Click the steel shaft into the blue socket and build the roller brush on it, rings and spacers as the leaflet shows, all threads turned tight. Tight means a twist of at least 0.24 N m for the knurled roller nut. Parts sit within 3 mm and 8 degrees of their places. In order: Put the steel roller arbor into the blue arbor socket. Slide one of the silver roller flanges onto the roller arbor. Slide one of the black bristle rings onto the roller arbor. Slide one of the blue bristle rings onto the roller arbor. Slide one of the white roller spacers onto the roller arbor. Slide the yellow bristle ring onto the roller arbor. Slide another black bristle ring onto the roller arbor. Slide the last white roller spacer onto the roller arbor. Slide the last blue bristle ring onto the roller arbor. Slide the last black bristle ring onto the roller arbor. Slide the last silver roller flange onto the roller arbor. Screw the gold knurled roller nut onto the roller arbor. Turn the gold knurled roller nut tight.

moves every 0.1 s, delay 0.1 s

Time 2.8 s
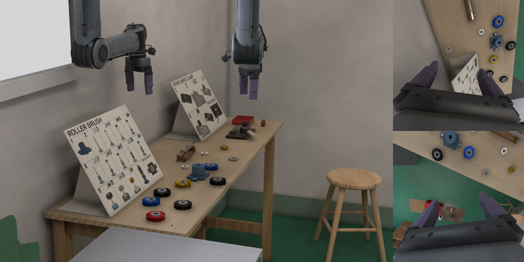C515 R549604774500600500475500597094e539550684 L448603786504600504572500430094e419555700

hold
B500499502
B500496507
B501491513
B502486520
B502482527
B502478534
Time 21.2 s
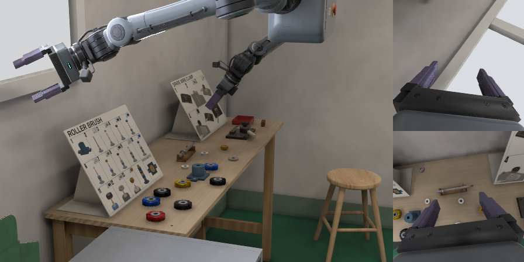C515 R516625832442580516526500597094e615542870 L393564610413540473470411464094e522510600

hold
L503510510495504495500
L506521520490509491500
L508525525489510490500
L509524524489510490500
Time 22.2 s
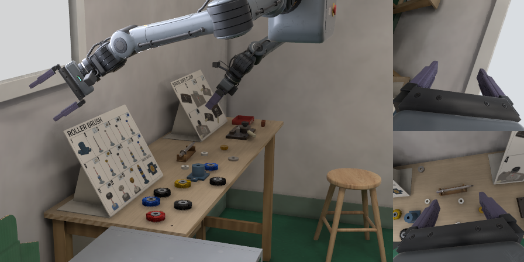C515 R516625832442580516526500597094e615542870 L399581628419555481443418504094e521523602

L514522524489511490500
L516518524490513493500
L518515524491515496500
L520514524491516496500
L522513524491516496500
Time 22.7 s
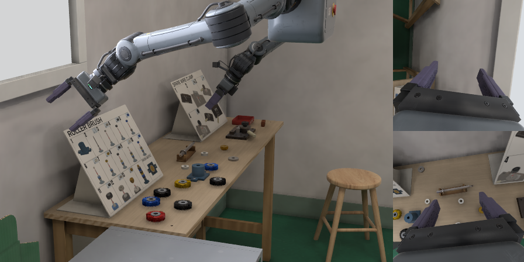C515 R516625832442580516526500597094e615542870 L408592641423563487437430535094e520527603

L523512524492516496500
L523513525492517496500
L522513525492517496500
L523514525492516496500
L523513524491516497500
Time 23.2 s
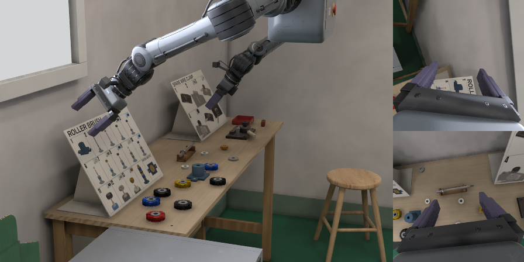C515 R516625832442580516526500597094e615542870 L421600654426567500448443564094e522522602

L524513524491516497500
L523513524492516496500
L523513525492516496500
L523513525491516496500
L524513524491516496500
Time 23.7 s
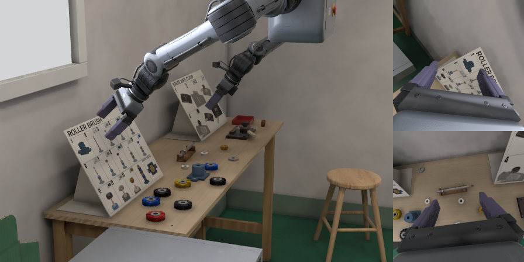C515 R516625832442580516526500597094e615542870 L434607668432572510469458585094e522524602

L524513524492516496500
L524514524492516496500
L524513524491516496500
L524513524491516496500
L524513524492516496500
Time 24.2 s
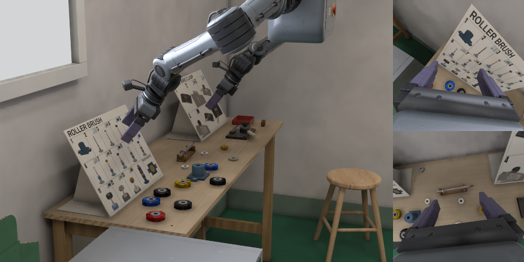C515 R516625832442580516526500597094e615542870 L448614681442579517495476597094e522531604

L524513523492516496500
L524513523491516496500
L524513523491516496500
L523512522492516496500
L521512520492515497500
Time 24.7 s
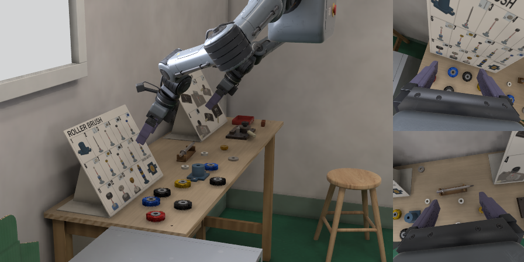C515 R516625832442580516526500597094e615542870 L463622695454587519528493596094e519544610

L517509516494511498500
L512506511496507498500
L506503505
L501501501499501499500
hold
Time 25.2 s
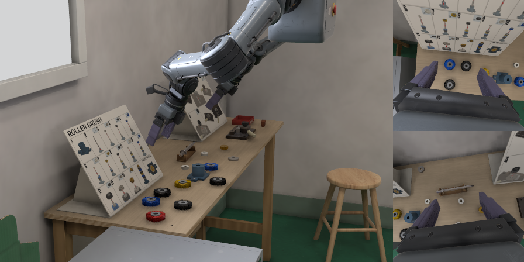C515 R516625832442580516526500597094e615542870 L470626701460590518542500591094e518550614

hold
hold
hold
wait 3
R499503500497503500497
R497506500494506499493
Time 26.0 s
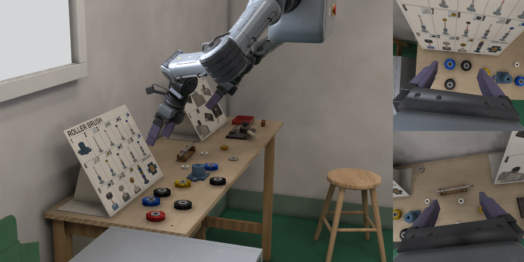C515 R516625832442580516526500596094e615542870 L470626701460590518542500591094e518550614

R496510500491509499500
R495512500489511499489
R495513499488512499500
R494512499488513499495
R494513500487513499500
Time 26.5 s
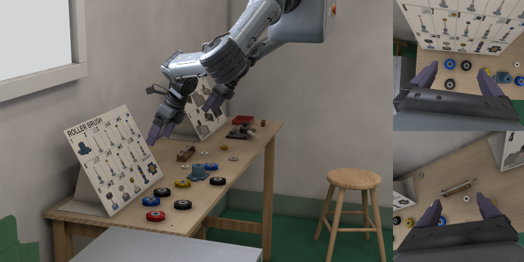C515 R513631832446583511545518588078e613547868 L470626701460590518542500591094e518550614

R494513500487512499495
R494513499488512499500
R494513499488512499496
R494513499487513499500
R494512500487513498495
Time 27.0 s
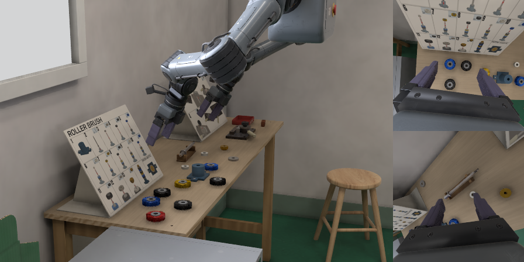C515 R510638832448586503564537567069e611552866 L470626701460590518542500591094e518550614

R494512499488512498500
R493512499488512499496
R494513499487512499500
R494513499487513499495
R494512499488513499500
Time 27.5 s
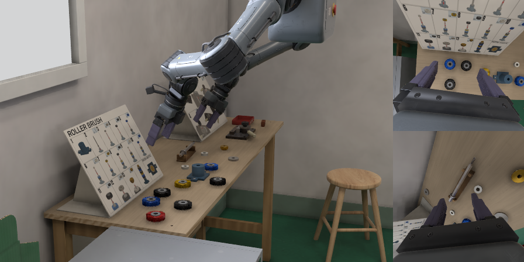C515 R506645831450586494578549539055e609558862 L470626701460590518542500591094e518550614

R494513499488512499495
R494512499488512499500
R494512500488513499496
R493512499487513499500
R493512499487512499496
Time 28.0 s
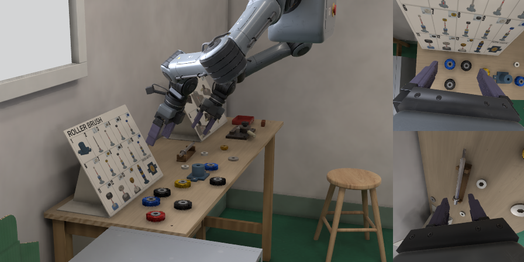C515 R503653831448584486585553506046e607564858 L470626701460590518542500591094e518550614

R494512499489511499500
R494510500490511499500
R496508500491509499500
R497506500494506500500
hold
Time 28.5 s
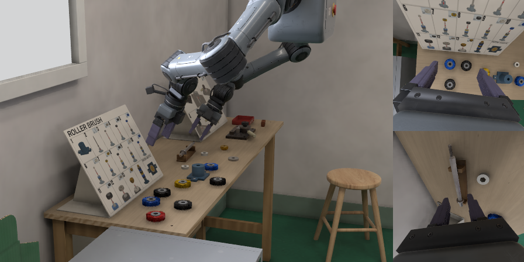C515 R500658831446582479584550479042e605569854 L470626701460590518542500591094e518550614

R500500499499501500497
R500500500500500500497
hold
hold
R500500500500500500497
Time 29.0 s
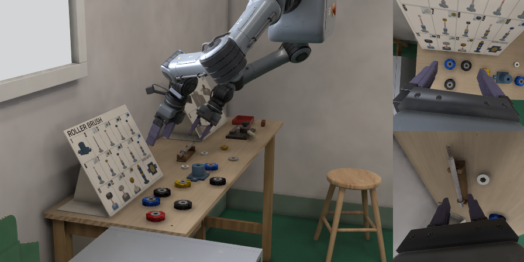C515 R500659831446581479583550477039e605569853 L470626701460590518542500591094e518550614

hold
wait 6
R495507497500500500494
R490515495500500500485
R486519494
R486520494 L500500500
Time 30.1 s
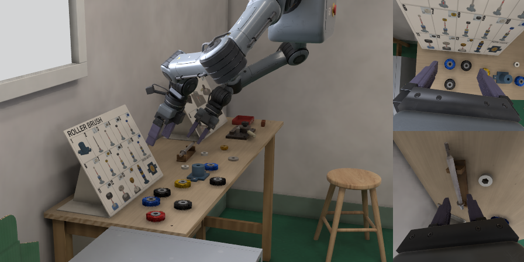C515 R497663830446581479584550477035e603572851 L470626701460590518542500591094e518550614

R488518495
R491514496
R493512497
R494511497
R496506498
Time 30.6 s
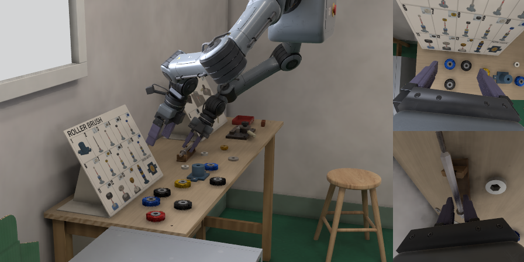C515 R491672827446581479584550477024e593577844 L470626701460590518542500591094e518550615

hold
R500500501
R500500500500500500476
hold
hold
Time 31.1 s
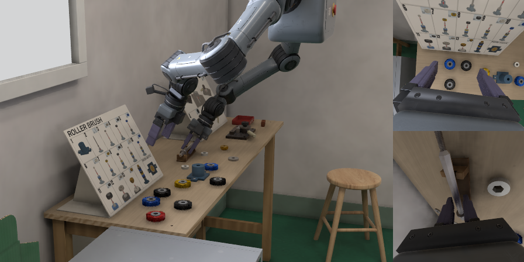C515 R490673827446581479583550477024e593577844 L470626701460590518542500591094e518550614

hold
hold
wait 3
R500488500
R500476500
R500472497503496503500
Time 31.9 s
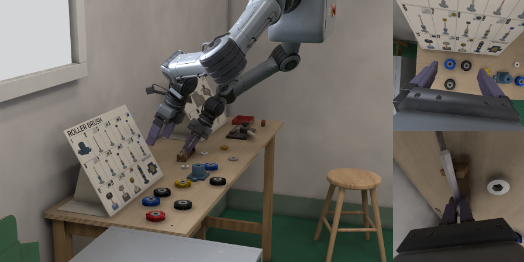C515 R490669827446581479583550477013e595576846 L470626701460590518542500591094e518550614

R501475491506493506500
R502481486508491508500
R503487484509488509500
R502489483510488510500
R502489483510488510500
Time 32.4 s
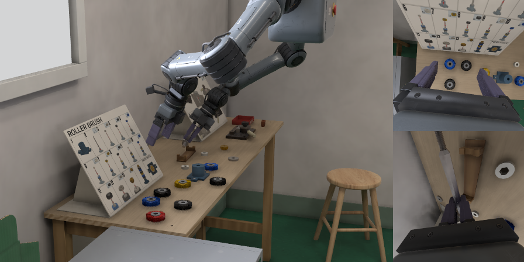C515 R491659821440578481580560496013e600573849 L470626701460590518542500591094e518550614

R503489482510488510500
R502489483510488511500
R503489483510488511500
R503489483510488510500
R503489482510488510500
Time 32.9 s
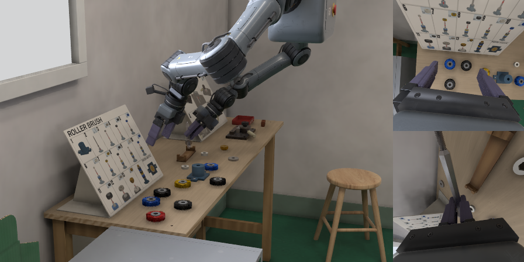C515 R492653812430569480564572526013e605572850 L470626701460590518542500591094e518550614

R502489482510488510500
R503489482510488510500
R503489482510488510500
R504490483510488510500
R503490482510488511500
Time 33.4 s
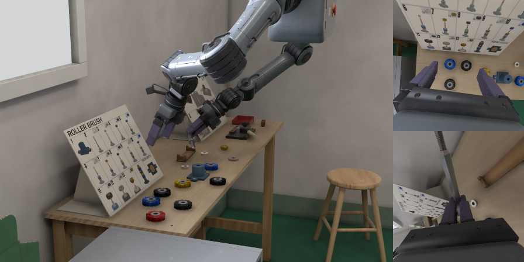C515 R494647802424560476541574554013e607572851 L470626701460590518542500591094e518550614

R503491482510488510500
R504491481510488510500
R503492482510488510500
R504493482510488510500
R504493482510488510500
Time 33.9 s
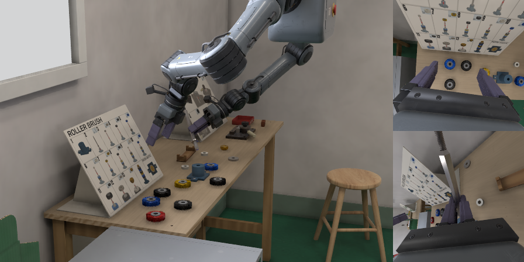C515 R495643791419551469512565575013e607572850 L470626701460590518542500591094e518550614

R503494482510488510500
R503495481510488510500
R504495481510488510500
R505495481510488510500
R505495482510488510500
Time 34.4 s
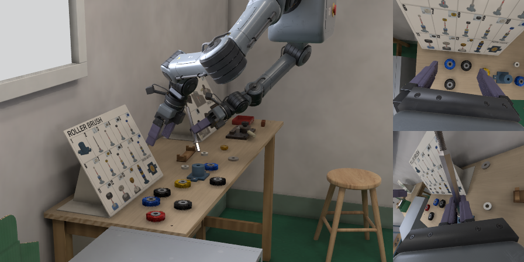C515 R497640781419543460483548586013e606572850 L470626701460590518542500591094e518550614

R504494482509488510500
R504495481509488510500
R504495481510488510500
R504495482510488510500
R505495482510487510500
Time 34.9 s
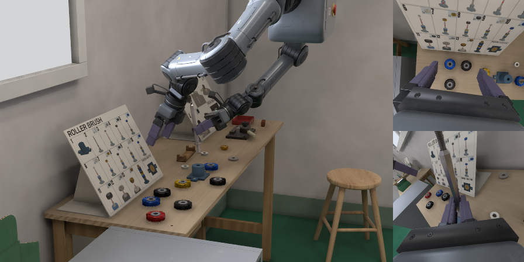C515 R500637769423536448453522585013e601573850 L470626701460590518542500591094e518550614

R505496482510488510500
R504503485508490508500
R503511489506492506500
R502517493504495504500
R501519497
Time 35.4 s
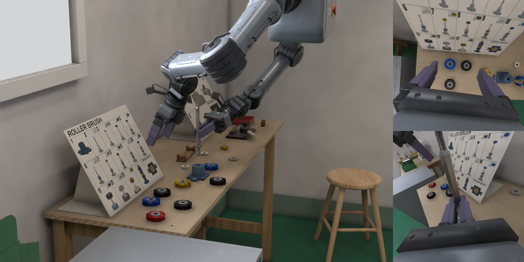C515 R502638762428534439436502577013e598574849 L470626701460590518542500591094e518550614

R501512499
hold
R500500501
hold
hold
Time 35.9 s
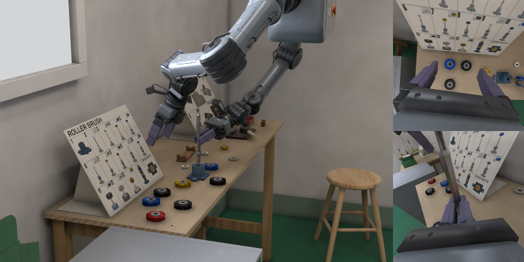C515 R502644761429534439435500576013e597576846 L470626701460590518542500591094e518550614

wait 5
R499501501
R498503501
R499504501
R500504500
R500505500
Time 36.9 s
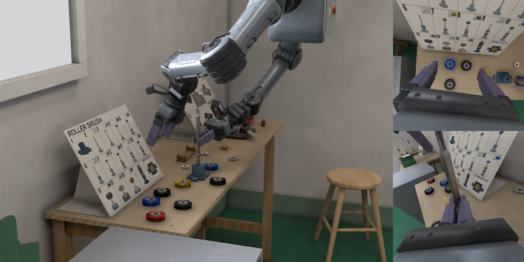C515 R502645761429534439435500576013e596576846 L470626701460590518542500591094e518550614

R500505500
R500505500
R500505500
hold
R499501500
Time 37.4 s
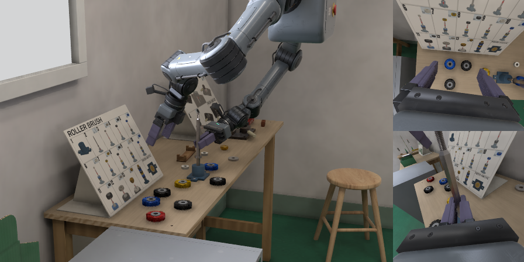C515 R502648761429534439435500576013e596577844 L470626701460590518542500591094e518550614

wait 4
R499499500
hold
R499499500500501501500
hold
hold
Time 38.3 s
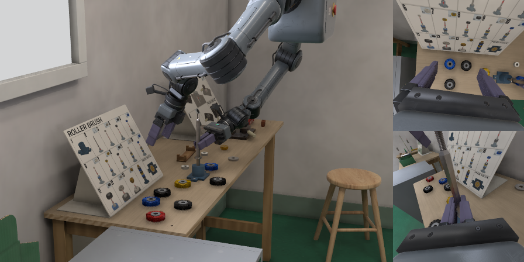C515 R502648761428535440436500576013e596577844 L470626701460590518542500591094e518550614

hold
R498507500
R498515500
R499515500
R499512500
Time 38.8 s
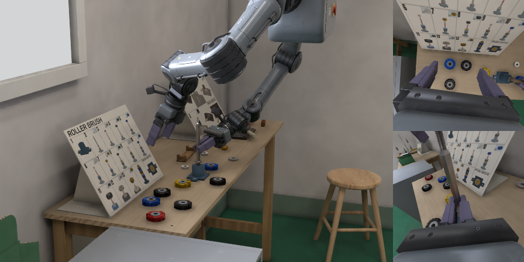C515 R502653761428534439436500576013e595579842 L470626701460590518542500591094e518550614

R499510500
R499507500
R499507500
hold
hold
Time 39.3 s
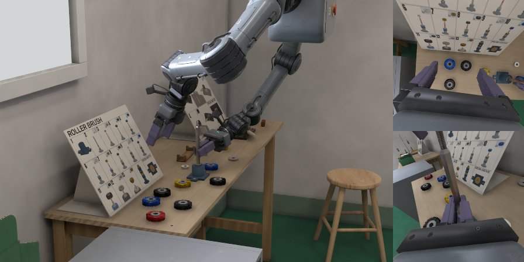C515 R501655761428533439435500576013e595580840 L470626701460590518542500591094e518550615

R500508501
R500509501
hold
hold
hold
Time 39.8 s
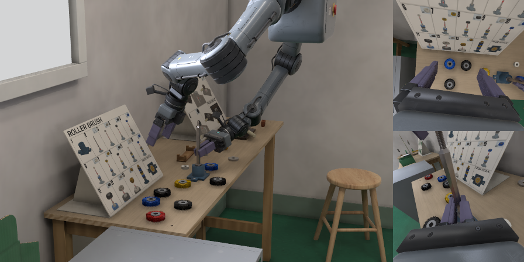C515 R502655761428532439435500576013e595580839 L470626701460590518542500591094e518550614

R498505501
R498502501
R498500501
R498498501
R498497501
hold
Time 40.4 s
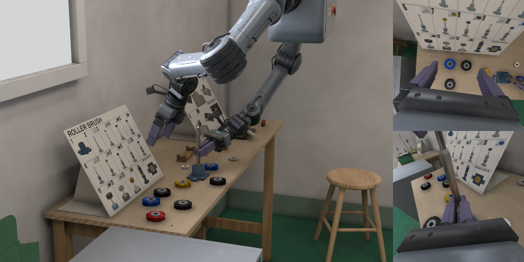C515 R502655761428534439435500576013e595580840 L470626701460590518542500591094e518550614

hold
R499499501
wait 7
R499500500500500500527
hold
hold
hold
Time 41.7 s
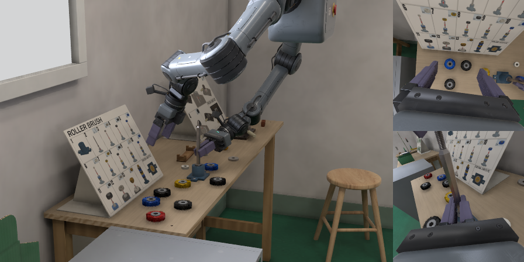C515 R502655761428534439436500576016e595580840 L470626701460590518542500591094e518550614

hold
hold
R503500502
R509496508
R518492517
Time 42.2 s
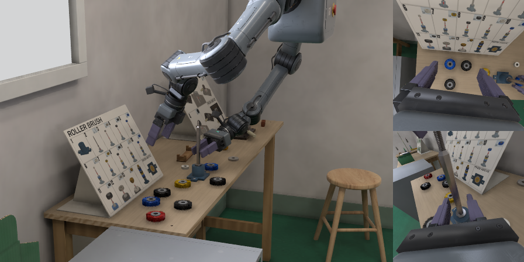C515 R502655762428534439436500576040e595580840 L469626701460590518542500591094e518550614

R527491526
R531494533500501499504
R527499535502505496500
R523505537504510493509
R522510541504513492500
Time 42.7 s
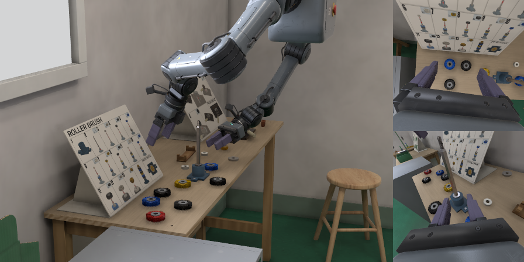C515 R517652778427539444440501580040e606571851 L470626701460590518542500591094e518550614

R523513545505514491513
R524514548505514490500
R524513548505514491505
R523513545505513491500
R521512541505512492500
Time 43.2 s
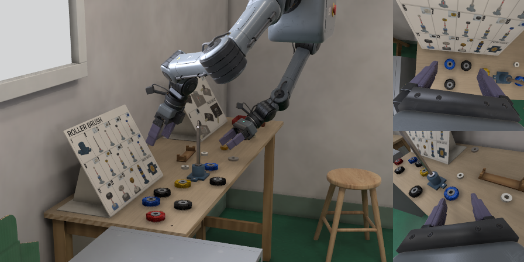C515 R532660805424558471465502594058e619560858 L470626701460590518542500591094e518550614

R516509532504509494500
R511506520502506496500
R505503509501504498500
hold
hold
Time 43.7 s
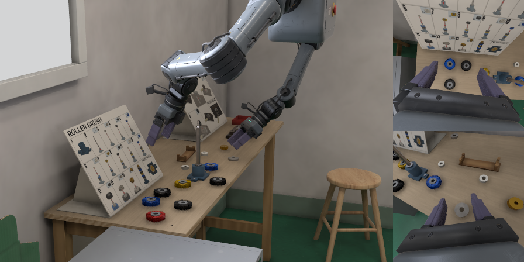C515 R537663815426564481476500597058e622558859 L470626701460590518542500591094e518550614

hold
R499508500
R500516500
R500521499
R500522500
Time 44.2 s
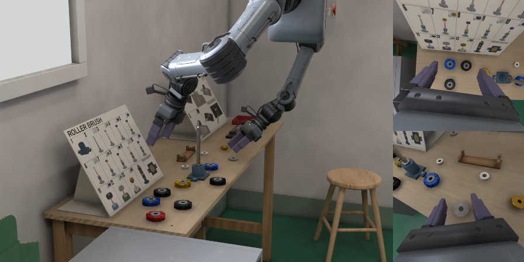C515 R537667815425564481476500597058e621560858 L470626701460590518542500591094e518550615

R500519500
R500514500
R500508500
hold
hold
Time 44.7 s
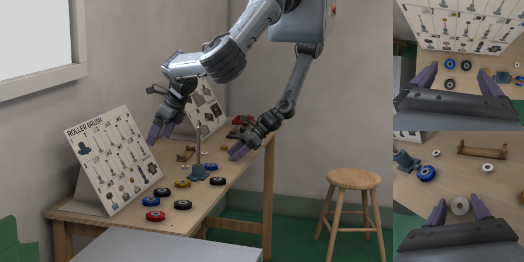C515 R537675815425564481476500597058e620566853 L470626701460590518542500591094e518550614

R501500501500500499460
R501500500500499500460
R500500500500499500460
hold
R500500500500501500460
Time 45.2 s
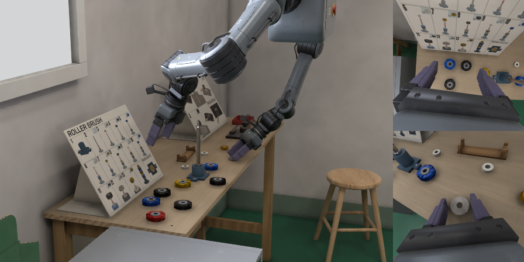C515 R537675815426564481475500597047e619566853 L470626701460590518542500591094e518550614

R500500500500500500460
R500500500500500500490
R500500500500500500490
R500500499500500500490
R500500500
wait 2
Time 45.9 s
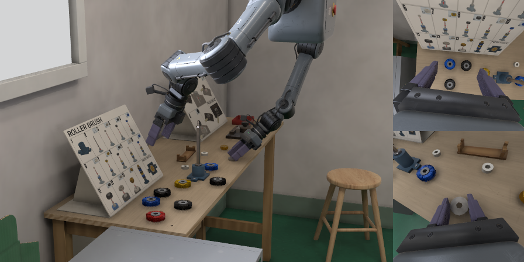C515 R537675815426564481475500597043e619566853 L470626701460590518542500591094e518550614

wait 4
R501500501
hold
hold
hold
R499488498
R498475496500499500500
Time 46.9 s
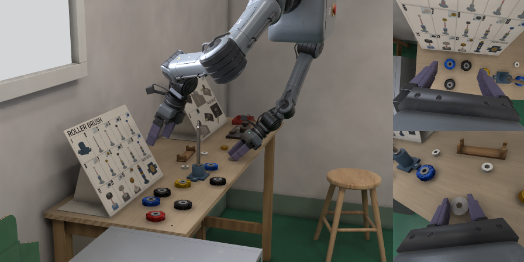C515 R537675815426564481475500597043e620565855 L470626701460590518542500591094e518550614

R493464491
R488457483500498500500
R485456475500495500500
R482458471500494501500
R480459470500494501500
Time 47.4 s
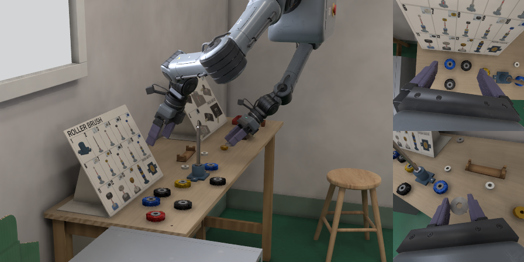C515 R533655808427565478471500596043e621556861 L470626701460590518542500591094e518550614

R480460469499494500500
R480460469499494500500
R481461468500495500500
R480462467500495500500
R479463466500494500500
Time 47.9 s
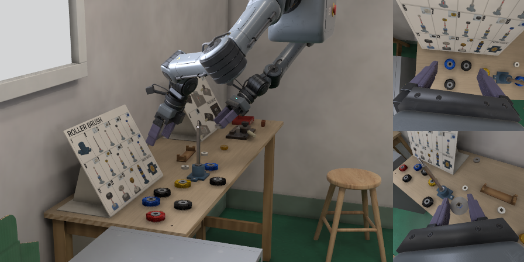C515 R521633791429564471461500592043e616554863 L470626701460590518542500591094e518550614

R477469464500494500500e474513495
R474476460499495500500
R473486458499496500500
R475495460500497500500
R481501469500498500500
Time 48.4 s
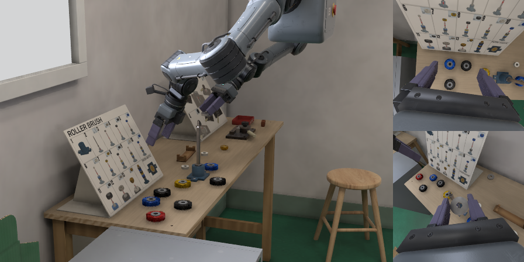C515 R508618771433564464453500588043e602564858 L470626701460590518542500591094e518550615

R487502479500498500500
R494502490
hold
hold
hold
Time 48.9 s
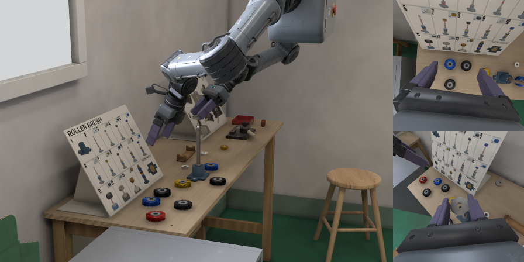C515 R501619761434564462450500587043e594571852 L470626701460590518542500591094e518550614

R499506500
R499513500
R500516500
R501516500
R501516500
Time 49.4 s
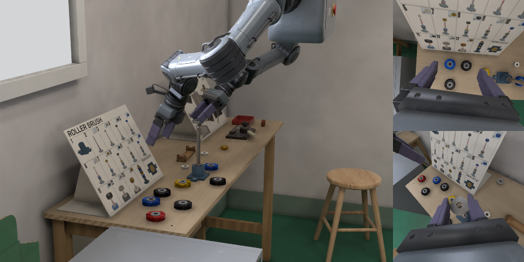C515 R501624761434564462450500587043e594572851 L470626701460590518542500591094e518550614

R500513501
R500508501
hold
hold
hold
